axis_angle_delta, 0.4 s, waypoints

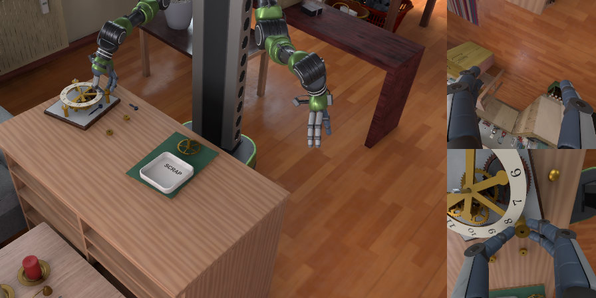R 482 -207 884, -1 0 -100, -97 22 1, 18, tips 0 -18 144, 12 16 146, -12 18 146. L 532 686 1057, 33 34 -88, -94 6 -33, 126, tips 0 75 145, 12 -74 147, -12 -74 147. Base. Camera 1766 919 2073, -68 -31 -67, -46 89 4

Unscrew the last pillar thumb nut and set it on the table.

right position: -0.1 -0.2 0.0; rotation: 0.00 0.00 -1.00 52.2; gripper: 2.7; thumb: 0.0 -0.3 0.0; index: 0.0 0.5 0.0; middle: 0.0 0.4 0.0
left position: 0.0 -0.1 0.0; rotation: 0.72 -0.69 -0.12 0.1
base: 0.0 0.0 0.0
